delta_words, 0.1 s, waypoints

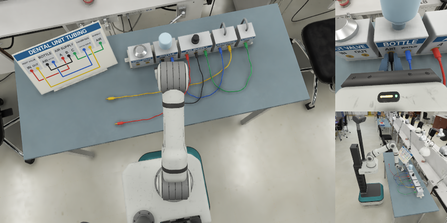R -23 1313 551, -16 63 76, 98 0 21, 14. Base. Camera 1367, 0 98 22, 100 0 0

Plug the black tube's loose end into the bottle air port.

R up 1 near 1 tipaway 1 open 7
